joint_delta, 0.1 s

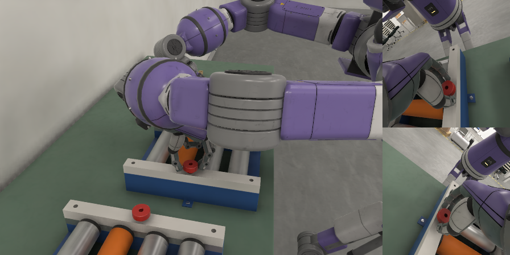R joints 130 24 -112 76 -50 100 45, 475 -122 899, 0 1 -100, -100 -3 0, 37, tips 16 21 125, 24 72 125, 6 73 125, -10 40 66. L joints 129 28 -110 77 135 -90 -114, 477 107 897, 0 1 -100, 91 41 0, 37, tips 15 -21 124, 23 -72 125, 7 -73 125, -10 -40 66. Torso joints 368. Base. Camera 357 684 1345, 17 -84 -51, -98 -21 1

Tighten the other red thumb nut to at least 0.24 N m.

R508456496530403562319501t500500500i500500500m500500500r500500499 L516590489593522662699499t500499500i500500500r500499500 B500500500
